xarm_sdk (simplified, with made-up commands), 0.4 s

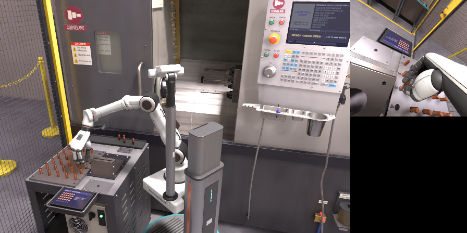R 458 426 917, 3 -7 -100, -35 93 -8, 5, tips 21 53 176, 33 78 178, 8 80 178, -15 61 79, -31 59 72. Base. Camera -1005 972 1863, 68 -61 -40, -66 -75 1
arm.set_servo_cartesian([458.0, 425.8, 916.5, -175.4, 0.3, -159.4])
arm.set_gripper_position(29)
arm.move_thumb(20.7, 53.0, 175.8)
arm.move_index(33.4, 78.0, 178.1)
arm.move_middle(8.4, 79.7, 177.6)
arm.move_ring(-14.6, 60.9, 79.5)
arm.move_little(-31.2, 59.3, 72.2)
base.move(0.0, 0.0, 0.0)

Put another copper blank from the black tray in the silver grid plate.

arm.set_servo_cartesian([458.7, 424.6, 908.6, -175.4, -0.2, -159.4])
arm.set_gripper_position(0)
arm.move_thumb(21.2, 66.1, 171.3)
arm.move_index(31.8, 71.4, 175.8)
arm.move_middle(8.0, 72.8, 174.8)
arm.move_ring(-14.9, 61.3, 79.1)
arm.move_little(-30.5, 59.2, 72.2)
